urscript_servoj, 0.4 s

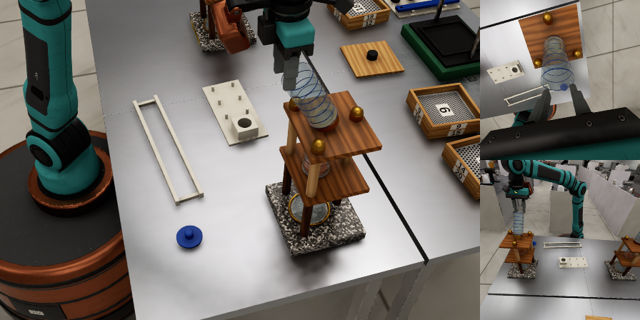R joints 66 10 67 0 101 134, 335 -626 435, 1 -2 -100, -35 -94 1, 38. Base. Camera -143 -1150 1008, 39 54 -75, 81 -59 0
servoj([1.1583, 0.1808, 1.1685, -0.0015, 1.7715, 2.3400])
rq_move(167)
set_base([0.000, 0.000, 0.0000])

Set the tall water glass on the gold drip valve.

servoj([1.1541, 0.1907, 1.1500, -0.0006, 1.7805, 2.3446])
set_base([0.000, 0.000, 0.0003])
